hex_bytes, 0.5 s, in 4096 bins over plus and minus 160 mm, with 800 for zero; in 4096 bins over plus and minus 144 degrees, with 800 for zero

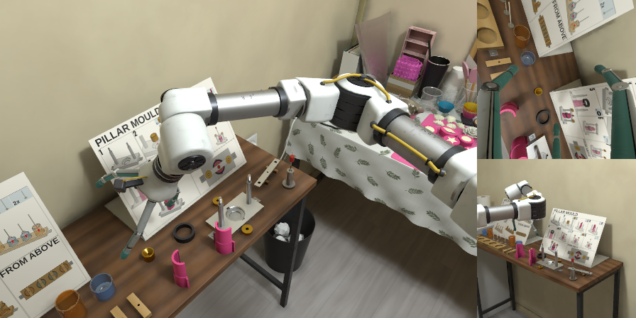R -235 619 531, -51 83 20, 1 -23 97, 175, tips 0 -96 200, 83 48 200, -83 48 200. Base. Camera 798, 0 65 76, 100 0 0

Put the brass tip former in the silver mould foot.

7D284080380380180200080080080080080080080080080082B8C57ED
